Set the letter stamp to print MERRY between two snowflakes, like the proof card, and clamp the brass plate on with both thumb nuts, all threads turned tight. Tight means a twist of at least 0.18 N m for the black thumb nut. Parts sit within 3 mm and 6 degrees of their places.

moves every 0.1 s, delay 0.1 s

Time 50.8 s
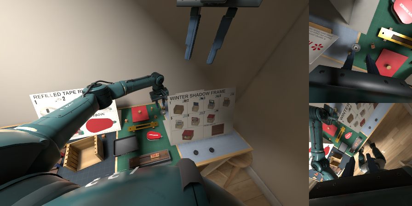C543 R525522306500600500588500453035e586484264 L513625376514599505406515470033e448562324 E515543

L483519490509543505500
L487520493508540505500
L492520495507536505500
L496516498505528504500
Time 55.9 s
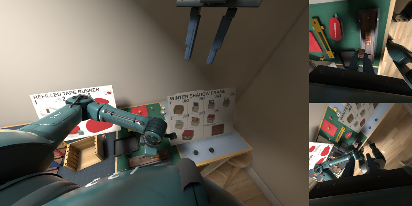C543 R525522306500600500588500453035e586484264 L493626301482598513498513401015e431571318 E515543

L499514490503481500500
L499509497501490500500
hold
L500500500
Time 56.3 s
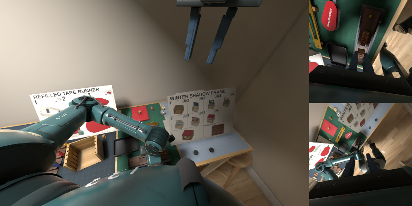C543 R525522306500600500588500453035e586484264 L493631296479597511521516404015e435573318 E515543

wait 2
L500507501500500501500
L500513502
L500514501
L500511500
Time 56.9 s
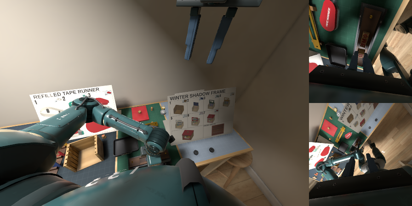C543 R525522306500600500588500453035e586484264 L493632297478597511521516404015e435574318 E515543

L500508500
L500505500
L500503500
L501502500
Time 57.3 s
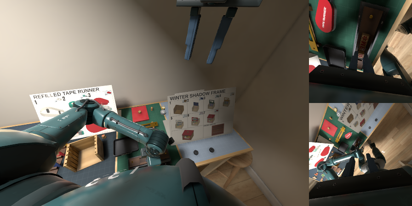C543 R525522306500600500588500453035e586484264 L493637297478597511521516404015e435575317 E515543

L501502499
L501501498
L500502498499500500500
L500502499498500500500
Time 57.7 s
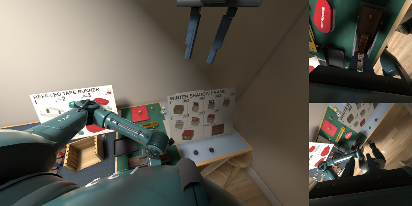C543 R525522306500600500588500453035e586484264 L493638297478597511521516404015e435576317 E515543

L500503500494500499500
L501503501490500497500
L502502502490500497500
L502502502492500498500
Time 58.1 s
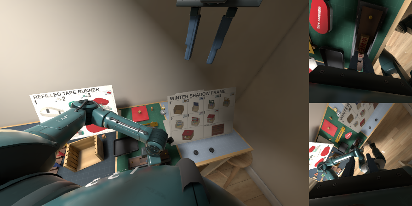C543 R525522306500600500588500453035e586484264 L493639297480598503521508403015e433575317 E515543

L501503501
L500503500
L500502500500500500500
hold
